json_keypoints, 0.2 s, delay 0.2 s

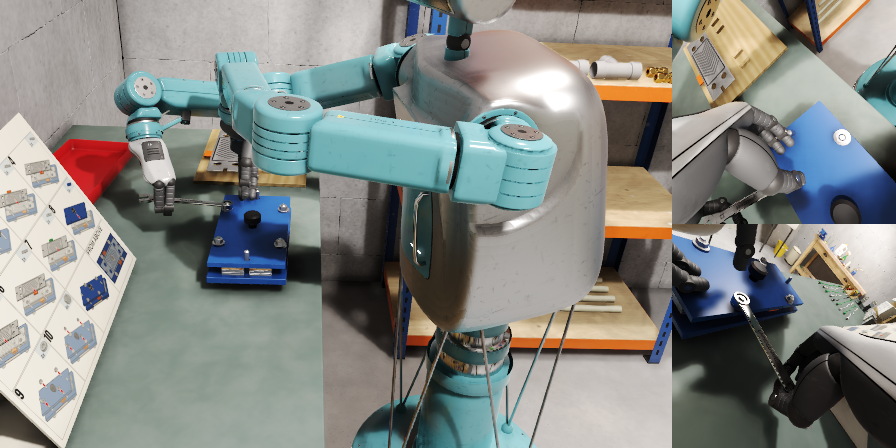R 589 -106 40, 0 1 -100, -24 97 1, 0, tips 19 38 107, 20 50 107, 7 44 68. L 441 -107 82, 5 50 -87, 6 86 50, 34, tips 15 -22 125, 25 -71 125, 6 -72 126. Base. Camera 466 1002 635, -15 -86 -49, -99 15 5
{"right": {"points": [589.2, -106.2, 160.3, 591.4, -115.2, 40.2, 586.6, -95.8, 40.3], "thumb": [18.6, 38.2, 106.5], "index": [19.5, 49.9, 107.3], "middle": [6.7, 44.2, 67.7]}, "left": {"points": [434.7, -166.6, 185.5, 442.3, -83.4, 95.2, 438.8, -130.4, 68.0], "thumb": [14.7, -22.1, 124.8], "index": [24.8, -71.1, 125.4], "middle": [6.1, -71.9, 125.8]}, "base": [0.0, 0.0, 0.000]}

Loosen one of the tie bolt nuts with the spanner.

{"right": {"points": [588.9, -88.9, 160.7, 593.0, -98.1, 40.7, 585.2, -79.6, 40.7], "thumb": [18.3, 40.9, 105.4], "index": [19.8, 48.5, 106.6], "middle": [6.7, 44.3, 67.9]}, "left": {"points": [429.2, -166.8, 185.5, 437.3, -83.5, 95.2, 432.7, -130.5, 68.0], "thumb": [14.9, -21.3, 124.8], "index": [25.8, -71.9, 125.3], "middle": [6.0, -72.0, 125.7]}, "base": [-0.1, -0.1, 0.000]}
